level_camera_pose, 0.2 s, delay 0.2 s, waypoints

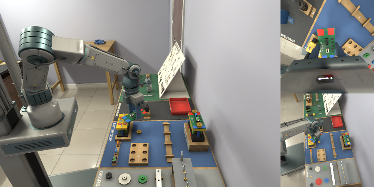R -60 515 750, 1 100 0, 59 0 -80, 51. Base. Camera 623, -3 48 88, 100 6 0
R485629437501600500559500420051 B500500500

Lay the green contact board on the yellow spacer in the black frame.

R474629437501600501597499476046
